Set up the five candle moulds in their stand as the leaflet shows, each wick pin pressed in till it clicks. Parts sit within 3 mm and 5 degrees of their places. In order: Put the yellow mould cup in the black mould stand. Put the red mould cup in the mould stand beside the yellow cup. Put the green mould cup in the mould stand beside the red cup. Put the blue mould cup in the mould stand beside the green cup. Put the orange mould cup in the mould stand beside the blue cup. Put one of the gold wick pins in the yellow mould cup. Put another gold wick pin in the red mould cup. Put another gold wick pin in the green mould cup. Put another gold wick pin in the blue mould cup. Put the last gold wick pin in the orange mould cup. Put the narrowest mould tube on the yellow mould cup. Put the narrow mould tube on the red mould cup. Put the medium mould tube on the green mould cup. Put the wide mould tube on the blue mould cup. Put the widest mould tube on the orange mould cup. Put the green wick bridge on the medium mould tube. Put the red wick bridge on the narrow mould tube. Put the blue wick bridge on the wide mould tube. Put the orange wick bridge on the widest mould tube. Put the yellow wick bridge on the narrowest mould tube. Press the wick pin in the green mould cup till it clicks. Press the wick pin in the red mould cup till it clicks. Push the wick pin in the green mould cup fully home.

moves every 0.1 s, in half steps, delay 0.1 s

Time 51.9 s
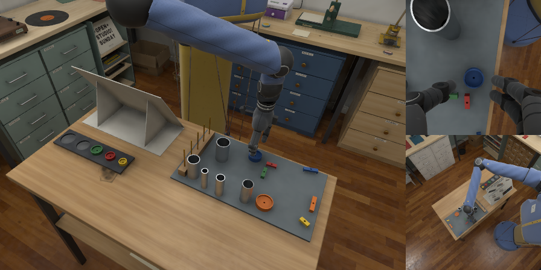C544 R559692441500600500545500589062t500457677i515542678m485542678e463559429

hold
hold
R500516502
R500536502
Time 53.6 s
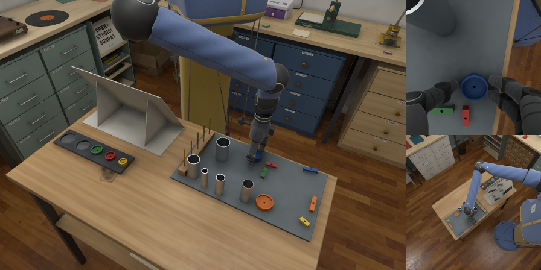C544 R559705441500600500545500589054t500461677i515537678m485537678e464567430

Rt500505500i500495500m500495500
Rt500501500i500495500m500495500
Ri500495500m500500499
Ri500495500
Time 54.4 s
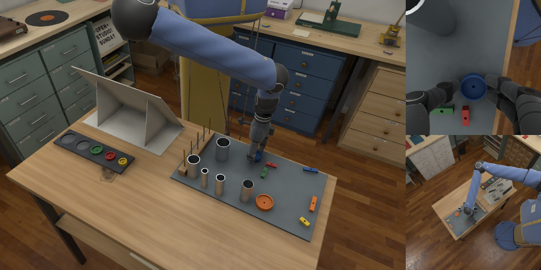C544 R559704441500600500545500589045t500465677i515530678m485533678e464567430

hold
R502488502m500479494
R502468502t500524492
R502442502e490464497
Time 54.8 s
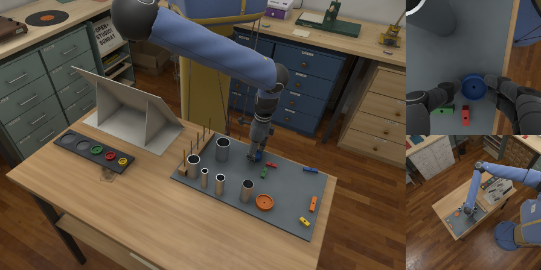C544 R559704441500600500545500589041t500467676i515529678m485533678e464567430

R501422504e493446495
R496408501
R488400500
R475398494
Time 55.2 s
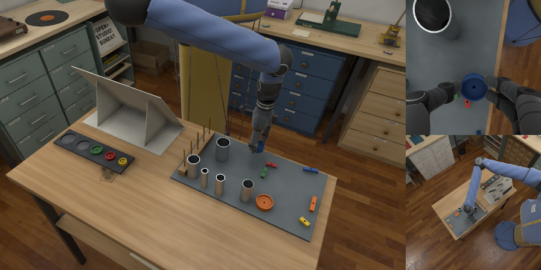C544 R559688441501600500545500589041t500467676i515529678m485533678e461556429

R455406488
R436422481
R418444477e417458517
R407468475e408472522
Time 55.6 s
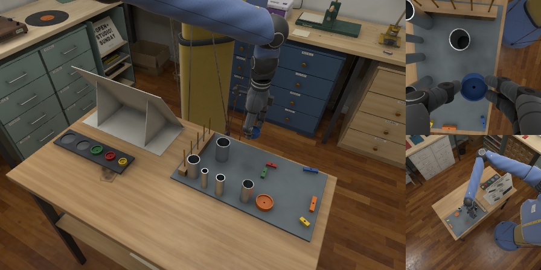C544 R549668438501600499545500589041t500467676i515529678m485533678e448544431

R403484472e401488527
R401496472e405494529
R401502472
R401506474
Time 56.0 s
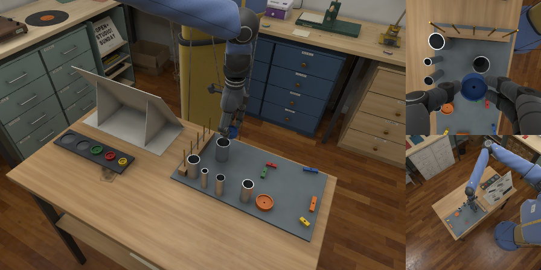C544 R527664431501600500545500589041t500467676i515529678m485533678e426539436

R399508474
R401504472e418500541
R400506476
R400506480
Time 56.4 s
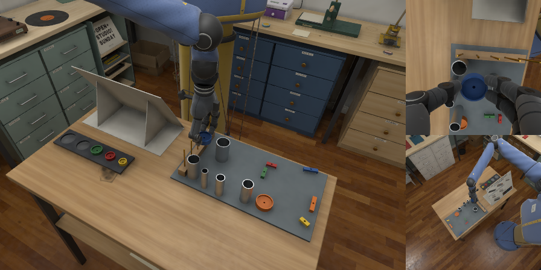C544 R504666425501600500545499589041t500467676i515529678m485533678e406539445

R399506486
R398510492e422506554
R397512498e426506556
R398512504e425508560
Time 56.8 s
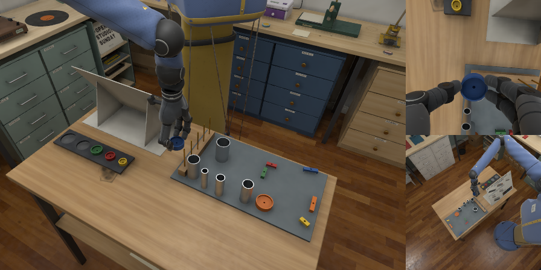C544 R481669421501600500545499589041t500467676i515529678m485533678e388541457

R399514512e429514563
R398516520e432512565
R400518524
R403516529
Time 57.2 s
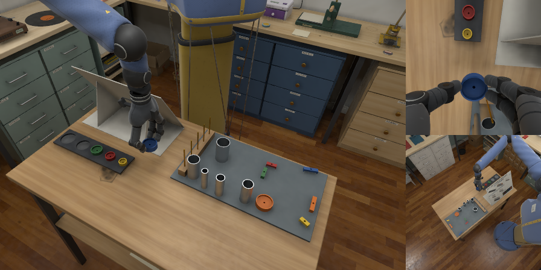C544 R458672423500600500545499589041t500467676i515529678m485533678e372542471

R404518535
R405520541
R407520544
R407520546e449510580
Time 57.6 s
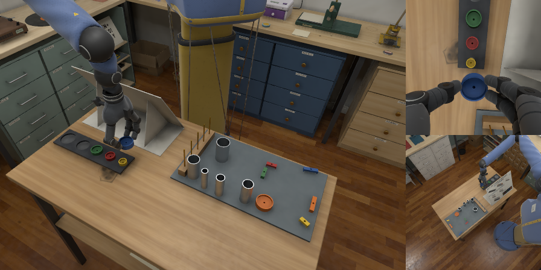C544 R436677430501600500545499589041t500467676i515529678m485533678e357546489

R407520546
R409520544
R407520546
R407520544
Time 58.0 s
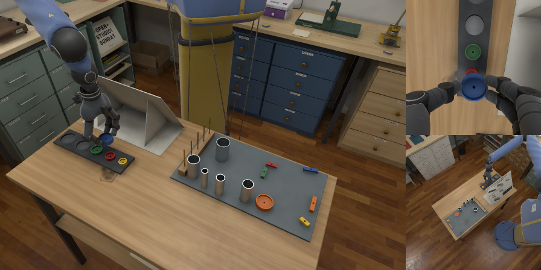C544 R415683439501600500545499589041t500467676i515529678m485533678e346549508

R407522546m500478493
R413524544
R420532539
R440540528
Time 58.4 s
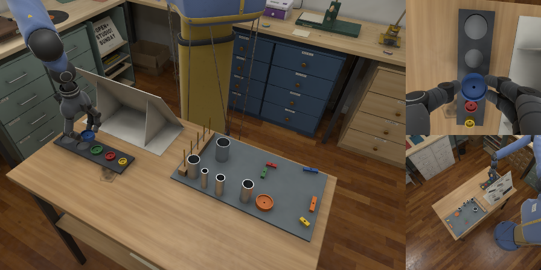C544 R394688449501600500545499589041t500467676i515529678m485533678e338551527

R472542514
R493532507
R502512502
hold
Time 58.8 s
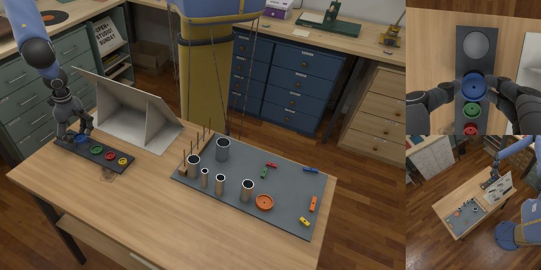C544 R385697452501600501545499589041t500467676i515529678m485533678e337551530

hold
hold
hold
R502508502
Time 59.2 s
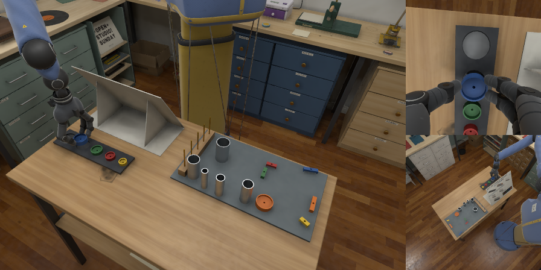C544 R385698453500600500545500589041t500467676i515529678m485533678e337551530

R502520502500500498500
R502518502
R502510502
R501506504
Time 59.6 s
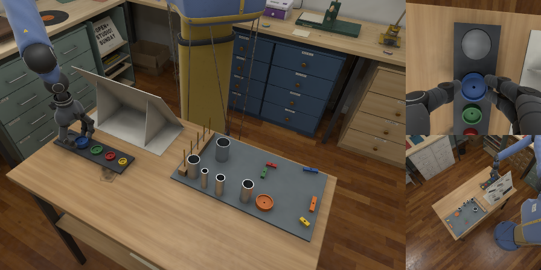C544 R386701452501600501545499589041t500467676i515529678m485533678e338552528

R501504504
R502504502
R502506502
hold
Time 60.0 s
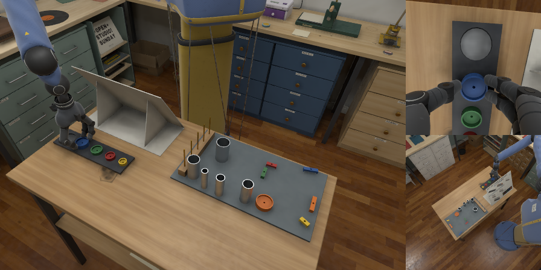C544 R386703453501600500545499589041t500467676i515529678m485533678e338552527

hold
hold
R502496502t500518495i500486496m500483495
Rt500506499i500495499m500494499
Rt500499500i500501500m500501500
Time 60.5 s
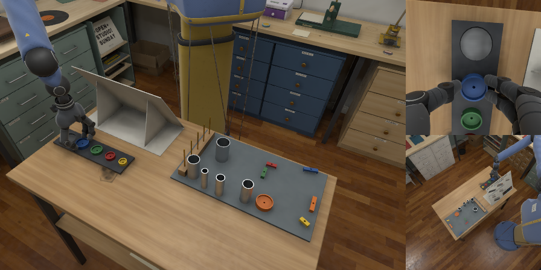C544 R386704453501600500545499589041t500467676i515529678m485533678e338552526

Rt500498500i500502500m500502500
Rt500498500i500503500m500503500
Rt500497500i500504500m500504500
Rt500488500i500515500m500512500
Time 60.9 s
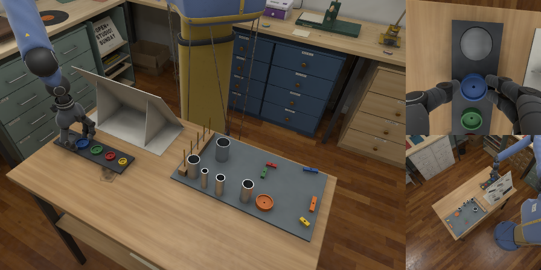C544 R386704453501600500545499589047t500464677i515531678m485535678e338552526

Rt500490500m500510500
Ri500510500m500507500
hold
Rt500499500
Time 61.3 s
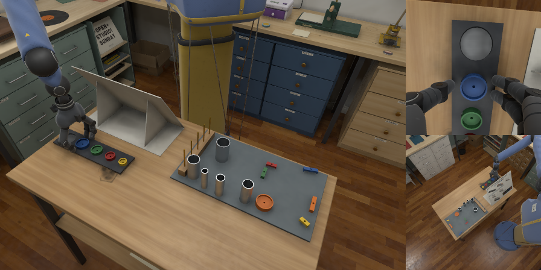C544 R386704453501600500545499589068t500454677i515544678m485545678e338552526

R502496502
R502492502
R502476502
R502454502
R504432503
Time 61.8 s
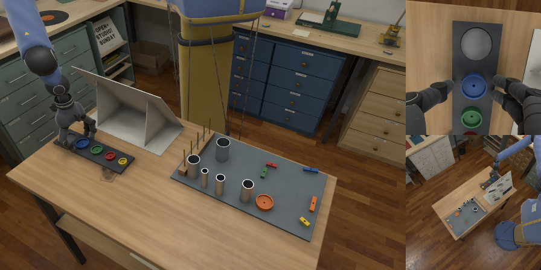C544 R386702452501600500545499589069t500453677i515545678m485545678e338552528

R506416503
R518408499
R532406490
R551414483
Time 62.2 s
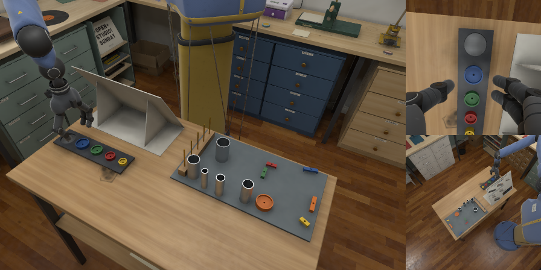C544 R387685452502600499545500589069t500453677i515545678m485545678e336550536

R568426477
R583446471
R592464466
R597480467
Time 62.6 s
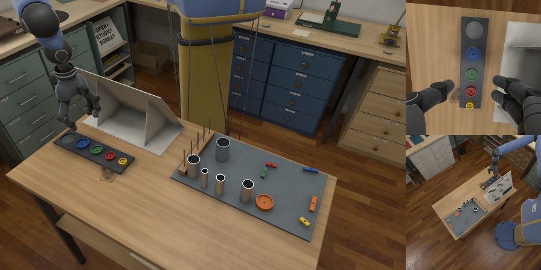C544 R401669447501600500545500589070t500453677i515545678m485545678e338549528

R597492467
R597496467
R597496467
R599498467
